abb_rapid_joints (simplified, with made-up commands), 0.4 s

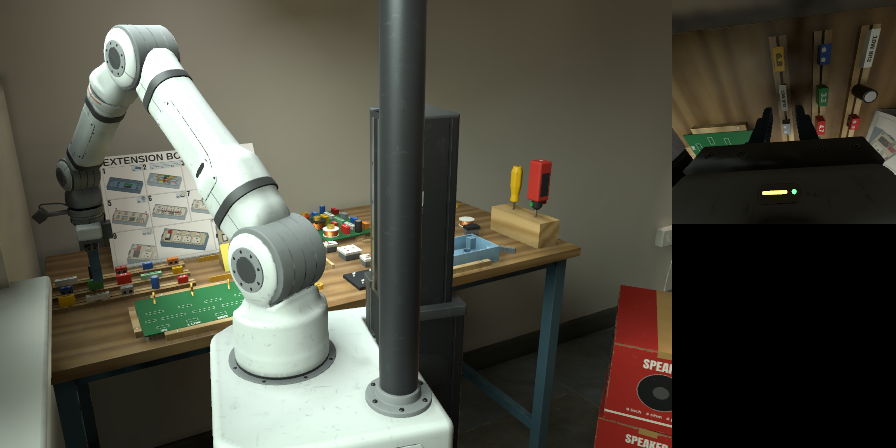R joints 53 40 94 0 47 -65, 406 -461 71, -1 1 -100, 21 -98 -1, 32. Torso joints 493. Base. Camera 142 766 544, -21 -93 -31, -97 23 -2
MoveAbsJ [53.0,40.2,93.8,-0.3,46.8,-64.7], v10, fine, tool0;
g_MoveTo 32.1;
Set_torso [493.3];
Set_base [0.0,0.0,0.0];

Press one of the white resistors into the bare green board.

MoveAbsJ [52.6,42.7,93.0,0.0,44.7,-64.8], v60, fine, tool0;
g_MoveTo 26.1;
Set_base [0.1,0.0,0.0];
